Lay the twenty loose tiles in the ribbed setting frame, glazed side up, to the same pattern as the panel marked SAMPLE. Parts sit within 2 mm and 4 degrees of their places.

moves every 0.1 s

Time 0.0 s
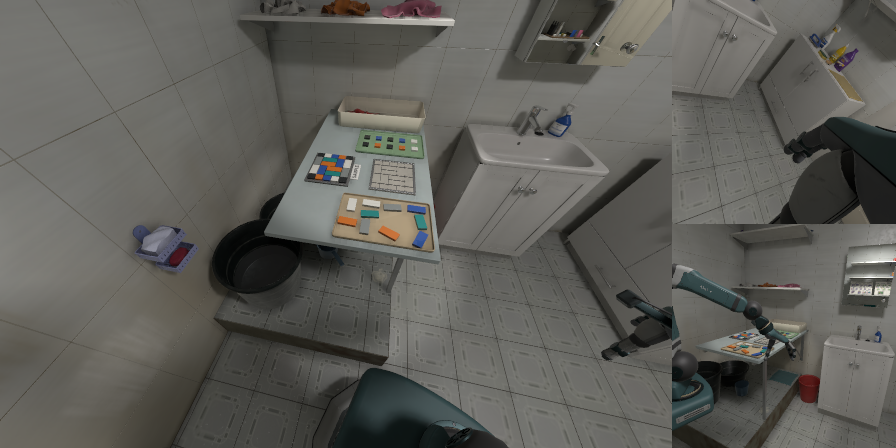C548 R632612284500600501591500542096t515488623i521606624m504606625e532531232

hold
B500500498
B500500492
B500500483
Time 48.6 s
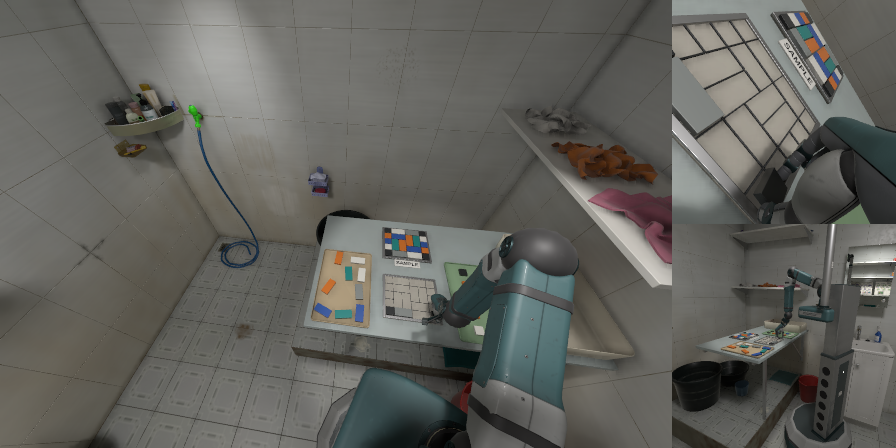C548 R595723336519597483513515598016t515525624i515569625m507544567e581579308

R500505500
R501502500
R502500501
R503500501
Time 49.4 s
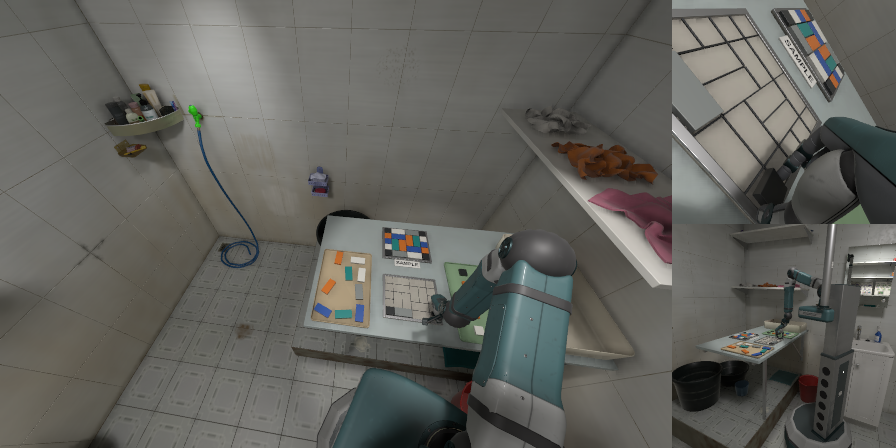C548 R596724336519597483513515598018t514523625i515569625m507544567e582580309

Rt500496500i500505500
hold
Ri500502500m500500503
Rm500500505
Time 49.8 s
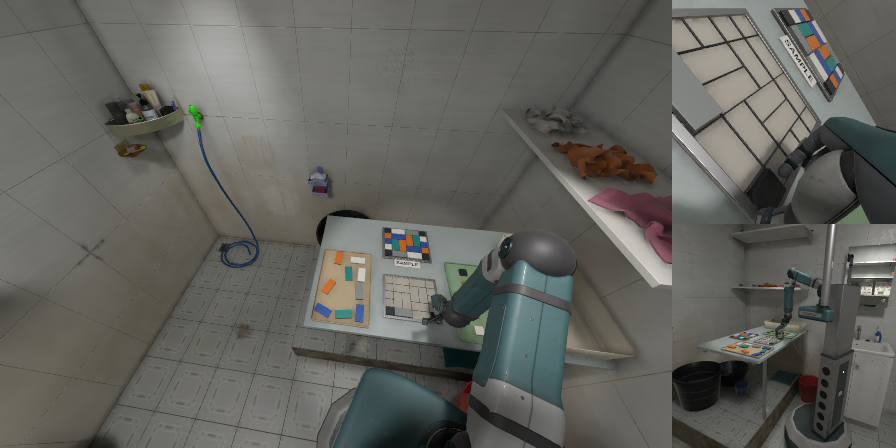C548 R596724336519597483513515598024t514520625i515574625m507544569e582580309

Rt501500500m500500505
Rm499500504
hold
hold
R500494500t500498500i500502500m500500501
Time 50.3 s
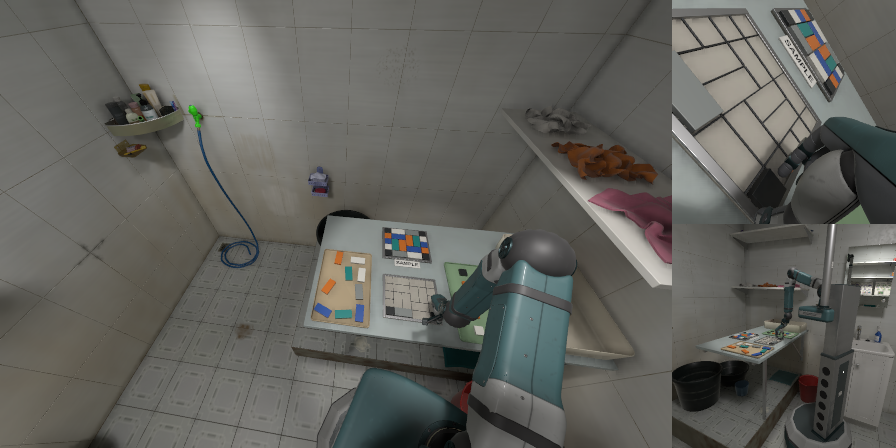C548 R596724336519597483513515598024t515520625i515574625m506544574e582580309

R499488501t500494500i500506500
R492487505501499501500t500483500i500517500
R483488510501498501500t500481500i500518500
R471490517502497503500i500514500
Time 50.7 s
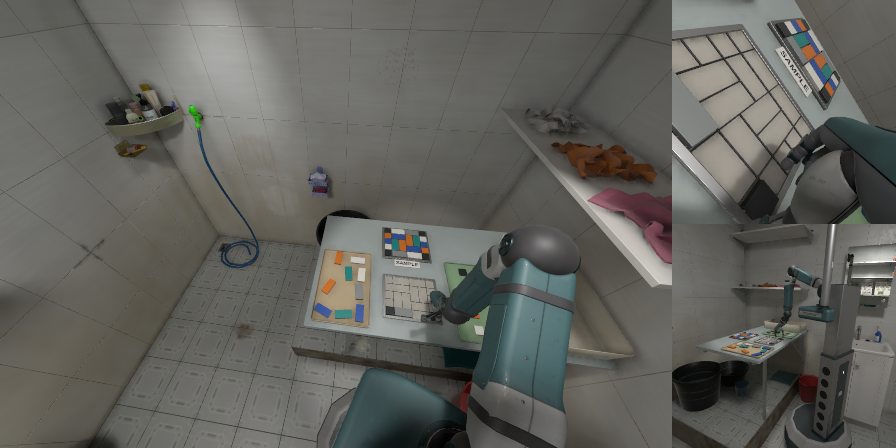C548 R592719339518597484511514598045t515506625i515588626m506544574e578575308

R461492521503497504500
R456494524503496504500
R454495525503496505500
R452497526503496505500
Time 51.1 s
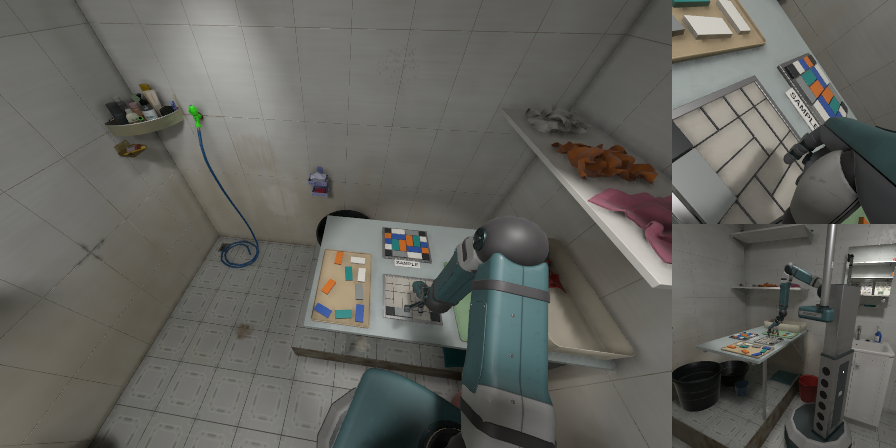C548 R575716348513599489505510599055t515499625i515595626m506544574e566574311

R452497526503497505500
R452498525502497506500
R452499526502498506500
R453500526503498506500
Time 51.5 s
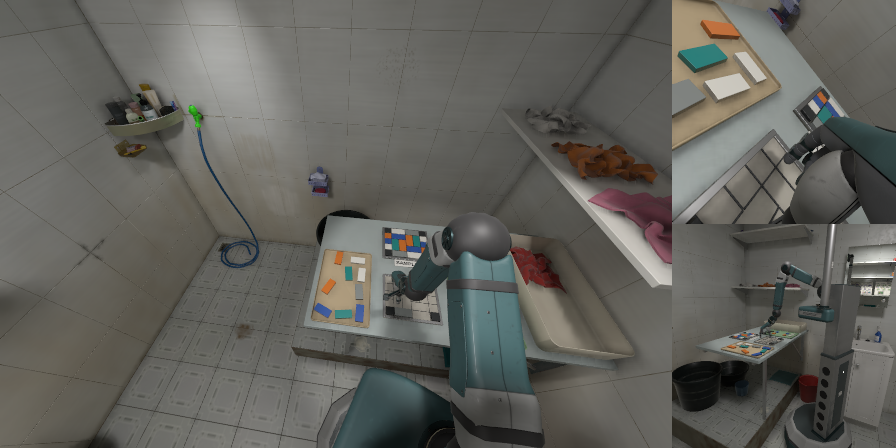C548 R555715360506600493501507600055t515499625i515595626m506544574e554575314

R453500525503498506500
R453501525503499506500
R453503525503499506500
R453504525503500507500
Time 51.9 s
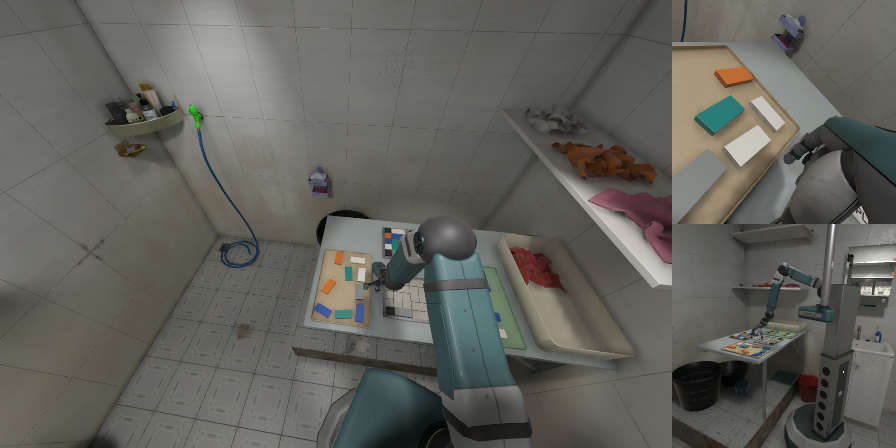C548 R535716371497600497498503600055t515499625i515595626m506544574e543579316

R454504525503500507500
R456505524503500507500
R461506521502501506500
R470507515502501505500
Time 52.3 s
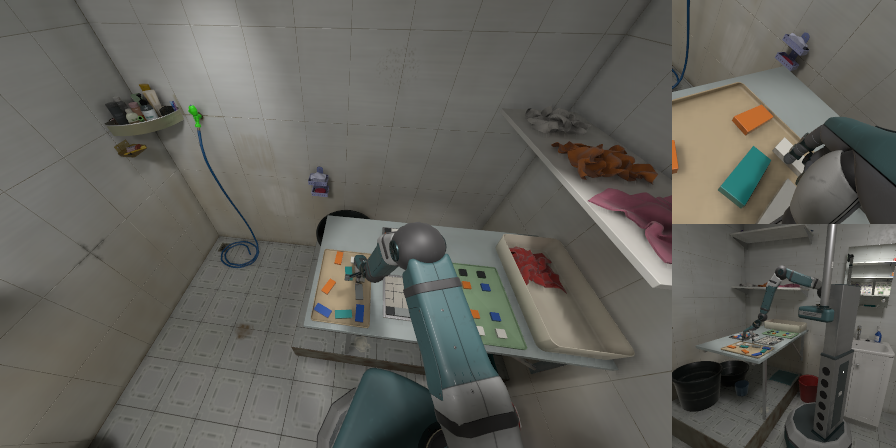C548 R517718382488599500499500600055t515499625i515595626m506544574e533586318

R480507510502500503500
R489504505501500502500
hold
hold
